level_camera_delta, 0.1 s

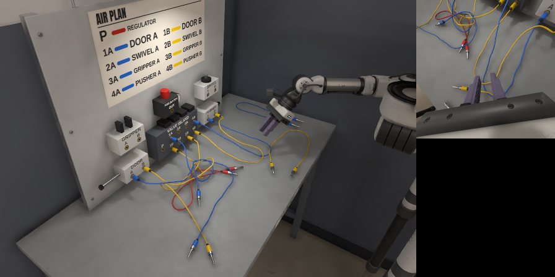R 221 633 958, -56 81 -17, -30 -1 95, 22. Base. Camera 1576, 0 57 82, 100 0 0

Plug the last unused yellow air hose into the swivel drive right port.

R548516467500473497500 B500500500
